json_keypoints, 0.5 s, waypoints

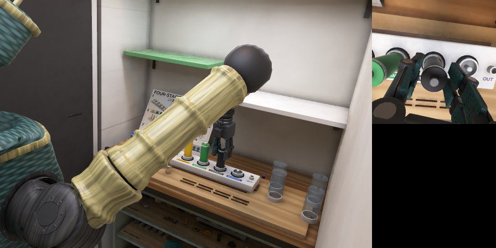R 846 -322 952, 12 -3 -99, -25 -97 0, 44. Base. Camera -314 -626 1479, 87 36 -33, 41 -91 9
{"arm": {"points": [831.5, -318.6, 1070.9, 854.2, -290.8, 952.0, 837.9, -353.1, 951.7]}, "base": [0.0, 0.0, 0.000]}

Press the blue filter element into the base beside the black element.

{"arm": {"points": [830.0, -315.3, 1116.1, 852.9, -287.5, 997.2, 836.6, -349.8, 996.9]}}
